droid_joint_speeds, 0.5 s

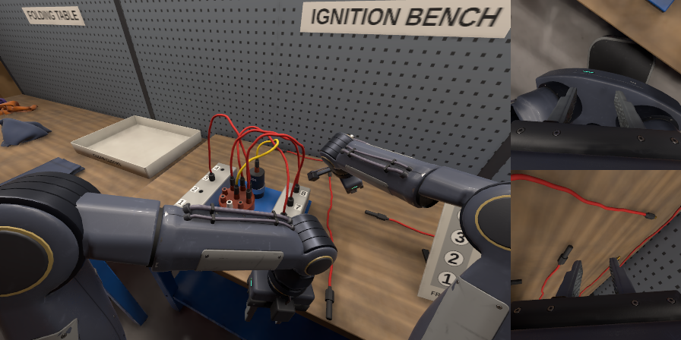R joints 0 27 15 84 -65 68 -65, 582 -302 987, 39 -47 -79, 92 23 32, 38. L joints -42 28 23 107 -19 84 78, 225 -16 938, -10 27 -96, 3 -96 -28, 54. Torso joints 404. Base. Camera 59 0 1433, 80 1 -60, 1 -100 0

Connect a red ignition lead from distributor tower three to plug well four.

[0.16, 0.17, 0.04, -0.22, -0.12, -0.39, -0.71, 0.65, 0.02, 0.45, 0.00, -0.31, 0.21, -0.09, -0.03, 0.51, 0.000, 0.000, 0.000, 0.000]
